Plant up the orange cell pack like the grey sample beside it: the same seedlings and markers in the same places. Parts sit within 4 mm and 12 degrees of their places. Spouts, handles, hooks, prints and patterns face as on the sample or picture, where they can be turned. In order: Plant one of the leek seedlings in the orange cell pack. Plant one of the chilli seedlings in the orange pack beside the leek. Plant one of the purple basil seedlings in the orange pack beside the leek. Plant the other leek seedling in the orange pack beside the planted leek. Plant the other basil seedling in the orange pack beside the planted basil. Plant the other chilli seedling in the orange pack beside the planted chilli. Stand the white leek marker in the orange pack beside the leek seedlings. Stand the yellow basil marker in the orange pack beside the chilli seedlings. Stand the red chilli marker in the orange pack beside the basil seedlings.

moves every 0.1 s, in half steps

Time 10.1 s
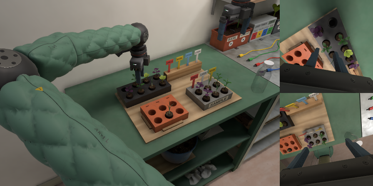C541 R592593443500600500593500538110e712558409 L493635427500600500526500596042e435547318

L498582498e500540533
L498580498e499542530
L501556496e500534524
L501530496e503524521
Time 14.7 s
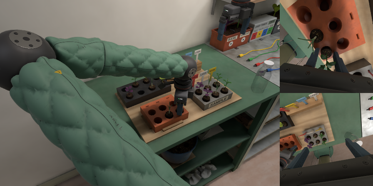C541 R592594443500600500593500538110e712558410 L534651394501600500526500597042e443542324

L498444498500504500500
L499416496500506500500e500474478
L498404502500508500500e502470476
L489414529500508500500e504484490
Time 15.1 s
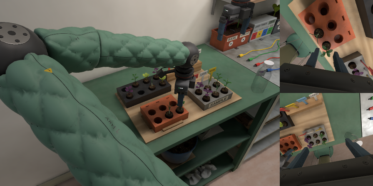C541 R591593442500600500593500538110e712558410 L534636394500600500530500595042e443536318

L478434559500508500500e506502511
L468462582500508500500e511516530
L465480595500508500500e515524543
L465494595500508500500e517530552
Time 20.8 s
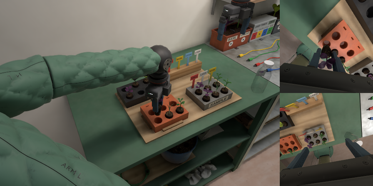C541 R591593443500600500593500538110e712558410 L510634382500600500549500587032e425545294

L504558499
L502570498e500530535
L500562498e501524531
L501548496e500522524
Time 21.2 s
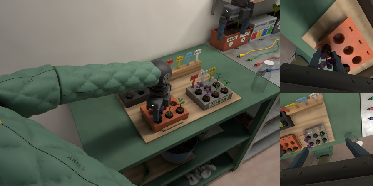C541 R591594443500600500593500538110e712558410 L510649382500600500549500587032e424550299

L501528496e501518520
L500514498500498500500
L500504498500498500510
hold
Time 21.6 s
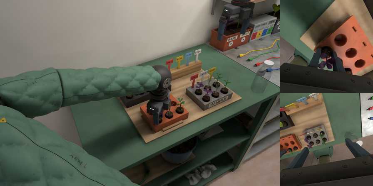C541 R591593442500600500593500538110e712558410 L510652382500600500548500588041e424551301

hold
hold
L500492498
L500472498
L500446498500502500500
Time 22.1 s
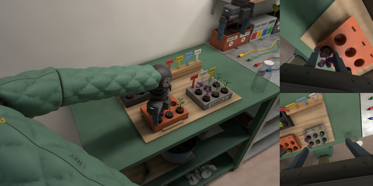C541 R591594443500600500593500538110e712558410 L510650382500600500548500588042e424551300

L500420500500506500500e505476485
L499408506500512500500e507472485
L496424536500520500500e512482510
L494446568500524500500e521494542
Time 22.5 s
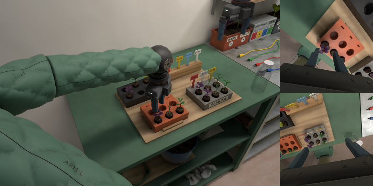C541 R592593442500600500593500538110e712558410 L510633385500600500556500583042e426545297

L493468590500526500500e526504561
L494480596500528500500e529510570
L494488596500528500500e530516574
L494490594502528500500e530520574
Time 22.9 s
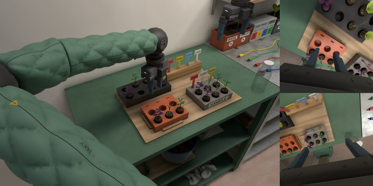C541 R591594443500600500593500538110e712558410 L508629406500600499572501570042e431545309

L492494594502528500500e532522574
L492496594502528500500e534524575
L494500584502526500500e533526569
L494504572500526500500e530528562
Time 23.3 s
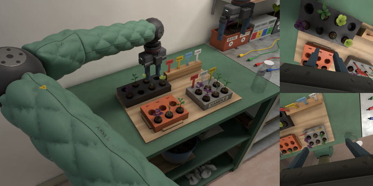C541 R592594443500600500593500538110e712558410 L507628426500600500584500554042e438549322

L495508552500522500500e522528548
L497510532502516500500e514524535
L496504513
hold
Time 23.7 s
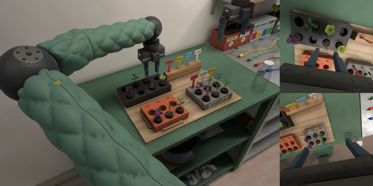C541 R591594443500600500593500538110e712558409 L506630434500600500590500543042e440552328

hold
hold
L501534496500502500500
L499570496e498542524
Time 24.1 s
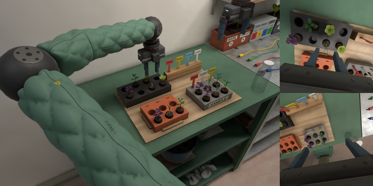C541 R592593442500600500593500538110e712558409 L507633434500600500590500543042e440553329

L496588497e498548526
L498580498502500498500e501544527
L501558496
L501532496
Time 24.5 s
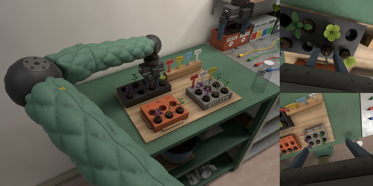C541 R591594443500600500593500538110e712558409 L506650434500600500591500542042e439560331

L498514498
L498504498
L498500498
L498498498500500500486
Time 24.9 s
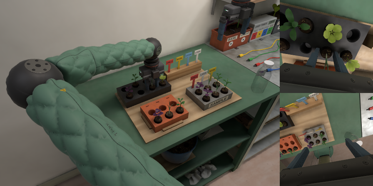C541 R592593443500600500593500538110e712558409 L506652434500600500591500542042e439562332

hold
hold
hold
L501492496
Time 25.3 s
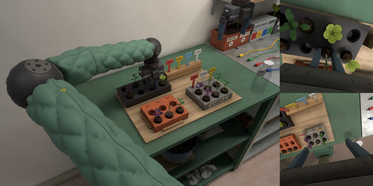C541 R592594443500600500593500538110e712558409 L506652434500600500591500542030e439562332

L500468498
L498438498e508482501
L499408496e511468496
L502396488e510464490
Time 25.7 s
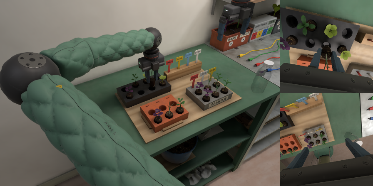C541 R592594443500600500593500538110e712558409 L506638434500600500591500542030e439556329

L509412457e498468475
L520444422e484478465
L526476399e475488457
L529500393e475496459
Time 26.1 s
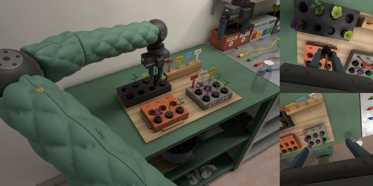C541 R592593442500600500593500538110e712558409 L511628418500600501591500542030e436549320

L529516393e476502463
L527518403e481504470
L518522430
L511520459
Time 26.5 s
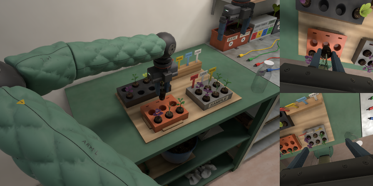C541 R592593442500600500593500538110e712559410 L515632401500600501591500542030e431548311

L505512483
L501504492
hold
hold
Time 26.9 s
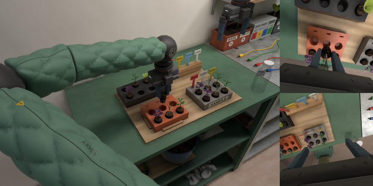C541 R591594443500600500593500538110e712558410 L516634399500600500591500542030e430549311

L498526498
L498556498498498500500e501528527
L498572498e501534531
L498564500500500500500e501532529
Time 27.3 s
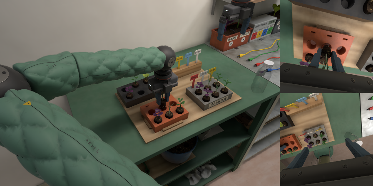C541 R591594443500600500593500538110e712558410 L516646399500600499590500543030e430553314

L499546496
L501530496
L501512496
L501504496500500500513
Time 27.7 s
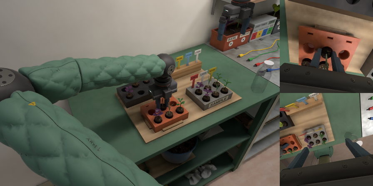C541 R591593443500600500593500538110e712558410 L516652399500600499590500543030e430556316

L500500498
hold
hold
L498492498
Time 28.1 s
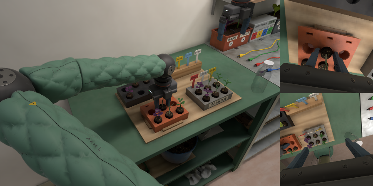C541 R592594443500600500593500538110e712558410 L516652399500600499590500543043e430556316

L498470498
L498444498502502500500
L494420501502504500500e504474487
L483408507500506500500e503472482
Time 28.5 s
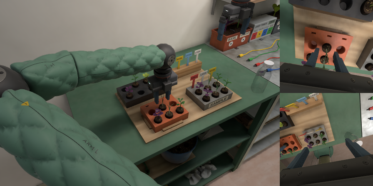C541 R591593443500600500593500538110e712558410 L515640400500600500591500541043e430552313

L462414518500506500500e497484481
L440428530500506500500e493496483
L422456539500506500500e492510490
L415478544500506500500e490518498
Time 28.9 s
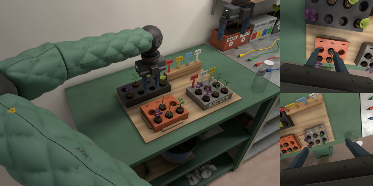C541 R592593443500600500593500538110e712558410 L504628406500600500593500537043e428549307

L410492549500506500500e491524505
L413500548500506500500e492526509
L420506543500506500500e494528513
L431508535502506502500e497524516
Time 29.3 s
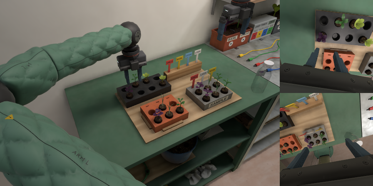C541 R591593443500600500593500538110e712558410 L484628417501600499595500532043e426554306

L451512524502504502500
L471514513500504500500
L487506506500502500500
hold
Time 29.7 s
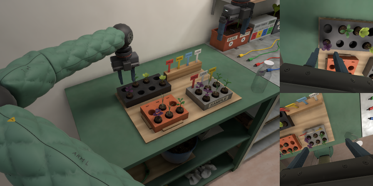C541 R591593443500600500593500538110e712558409 L478630420500600499595500530043e425557307

L500496498
hold
L500504498
L502534498502500500500
L502566498e500530524
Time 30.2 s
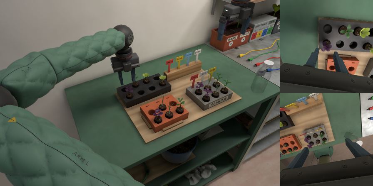C541 R591593442500600500593500538110e712558409 L479633421500600500595500530043e424558307

L500582498e500536526
L500580498e500538526
L500558498e500532522
L500532498
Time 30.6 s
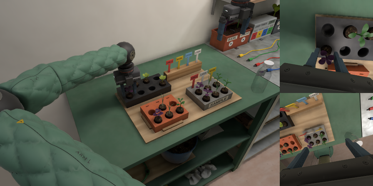C541 R591594443500600500593500538110e712558409 L479650421500600500595500530043e424564310

L501514496
L501506496
hold
hold
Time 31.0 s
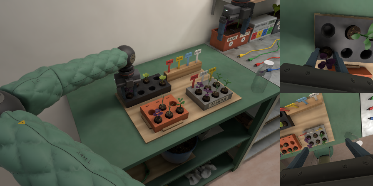C541 R591593442500600500593500538110e712558409 L479652421500600500595500530043e423565310

L500498498500500500488
hold
hold
L500496498
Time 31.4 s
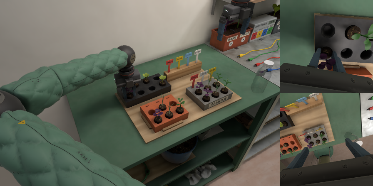C541 R591593443500600500593500538110e712558409 L479652421500600500595500530032e423565310

L500492498
L500468498
L500438498
L501408496e511468498
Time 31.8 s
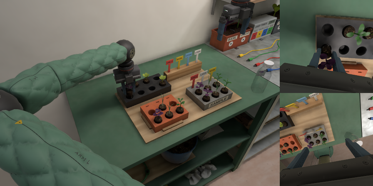C541 R591594443500600500593500538110e712558409 L479644421500600500595500530032e424563309

L506394491e511462494
L528410468e508466489
L553446442e503476484
L568474424e499484484
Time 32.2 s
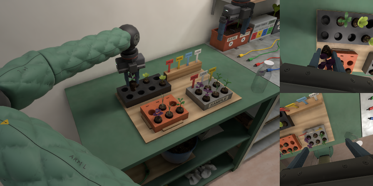C541 R591593442500600500593500538110e712558409 L486628412500600501595500530032e424555304

L575498418e498492487
L577514416e497498493
L570522421e498502498
L553522440e499504504
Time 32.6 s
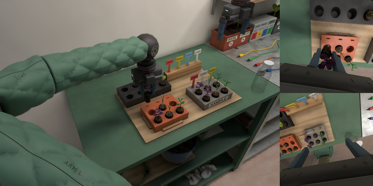C541 R591593443500600500593500538110e712558410 L502632396499600501595500530032e423552299

L530520467
L513512484
L503504494
hold
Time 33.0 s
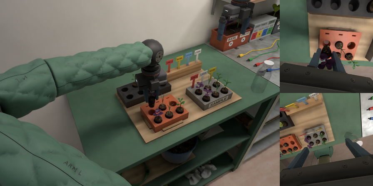C541 R591594443500600500593500538110e712558410 L504634393500600500595500530032e423553299

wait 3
L500496498
L502496498
hold
hold
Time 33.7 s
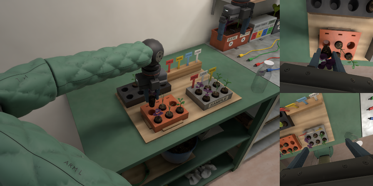C541 R591593443500600500593500538110e712558410 L504634393500600500595500530032e423553300

hold
L499528496
L496556497
L496570497e500532526
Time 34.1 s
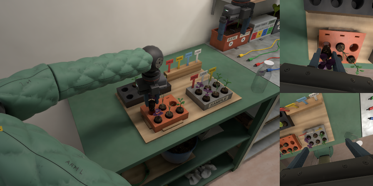C541 R591593443500600500593500538110e712558410 L504642393500600500595500530032e423556301

L498566498e501528527
L501550496e500524522
L500530498
L501512496
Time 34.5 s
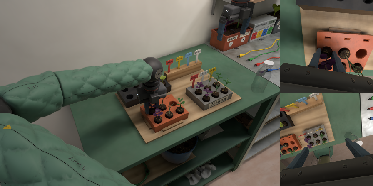C541 R591593443500600500593500538110e712558410 L504652393500600500595500530032e422560304

L501504496500500500510
L500500498
hold
hold
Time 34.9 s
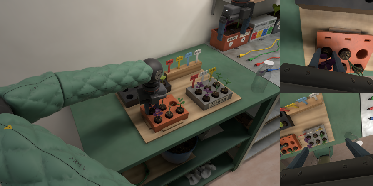C541 R591593443500600500593500538110e712558410 L504652393500600500595500530032e422560304

hold
hold
hold
hold
L500492498
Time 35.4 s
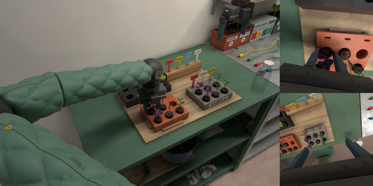C541 R591593443500600500593500538110e712558410 L504652393500600500595500530042e422560304

L500468498
L498440498
L497414504500506500500e508472491
L493402515502512500500e513466496
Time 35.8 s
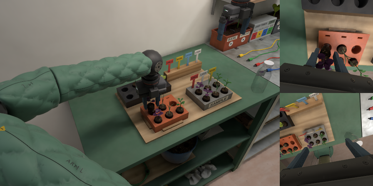C541 R591594443500600500593500538110e712558410 L504641394500600500596500529042e423556301

L482422548500516500500e515482519
L470450580500522500500e521498544
L463474599500524500500e526510561
L460484605500526500500e527514566
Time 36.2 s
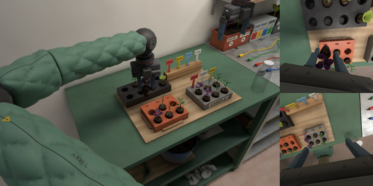C541 R591594443500600500593500538110e712558410 L498629409500600500599500514042e426553306

L458490604500526500500e529520570
L458492600502524502500e530524572
L461496595502524502500e532524571
L467500588502524500500e531530568
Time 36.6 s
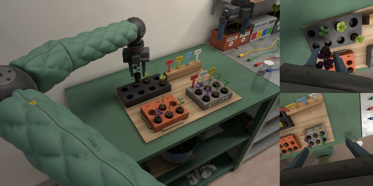C541 R591593443500600500593500538110e712558409 L489628431500600499600500496042e432556319

L475506565502520500500e525528555
L484512536502514500500e518522540
L492506513
L498500502
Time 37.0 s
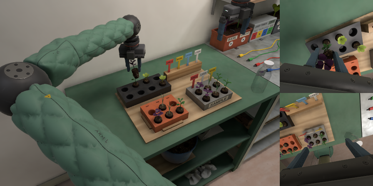C541 R591594443500600500593500538110e712558409 L485630441500600500599500485042e435559325

hold
hold
hold
hold
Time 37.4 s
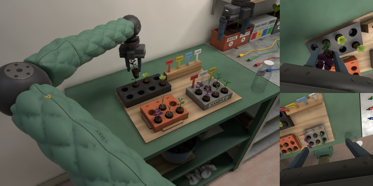C541 R592593443500600500593500538110e712558409 L486630441500600500599500485042e435559325

hold
L498498498
hold
L499498496500502500500
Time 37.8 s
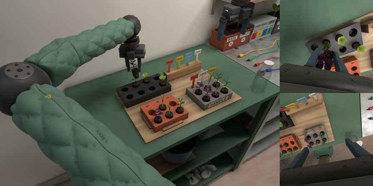C541 R592593443500600500593500538110e712558409 L485630441500600500599500485042e435559325

hold
hold
L498498498500500500497
L498498498500500500496
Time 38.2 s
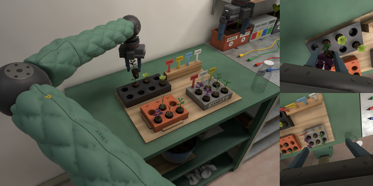C541 R592593443500600500593500538110e712558409 L485630441500600500599500484041e435559325

hold
hold
L498500498500500500497
hold
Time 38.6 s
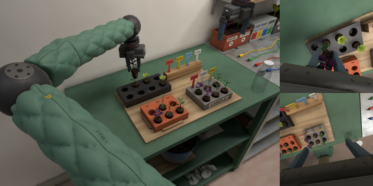C541 R592594443500600500593500538110e712558409 L485630441500600500599500484036e435559325

L498498498500498500497
hold
L501498496502500500497
hold
